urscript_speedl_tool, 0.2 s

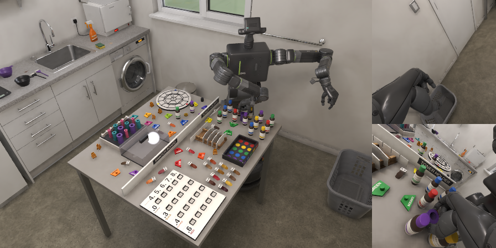R 332 1254 1614, -7 100 -1, -80 -5 60, 16, tips 15 25 124, 16 69 125, 6 44 71, -10 40 63, -21 39 57. L 852 1158 1535, -1 100 0, -51 0 86, 19, tips 15 -23 124, 15 -71 126, 6 -44 74, -10 -40 66, -22 -39 60. Base. Camera 1313, -4 63 77, 100 6 0

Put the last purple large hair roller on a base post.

speedl(in_tool([0.007, 0.005, -0.130, 0.00, 0.00, 0.00]), a=5) # right
rq_move(251) # right
set_thumb([0.000, 0.000, 0.000]) # right
set_index([0.001, -0.005, 0.000]) # right
set_middle([0.000, 0.000, -0.006]) # right
set_ring([0.000, 0.000, -0.006]) # right
set_little([-0.001, 0.001, -0.005]) # right
speedl(in_tool([0.000, 0.000, 0.000, 0.00, 0.00, 0.00]), a=5) # left
rq_move(203) # left
set_thumb([0.000, 0.000, 0.000]) # left
set_index([0.000, 0.000, 0.000]) # left
set_middle([0.000, 0.000, 0.000]) # left
set_ring([0.000, 0.000, 0.000]) # left
set_little([0.000, 0.000, 0.000]) # left
set_base([0.000, 0.000, 0.00])
